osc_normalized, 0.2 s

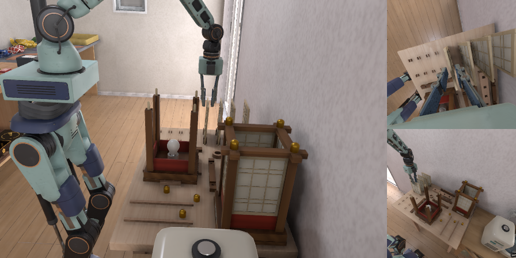R 533 227 177, 0 1 -100, 100 0 0, 24. Base. Camera 473 -1001 601, 0 91 -41, 100 2 4

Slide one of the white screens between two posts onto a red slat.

[0.002, 0.001, 0.001, 0.000, 0.000, 0.000, 1.00, 0.000, 0.000, 0.000]
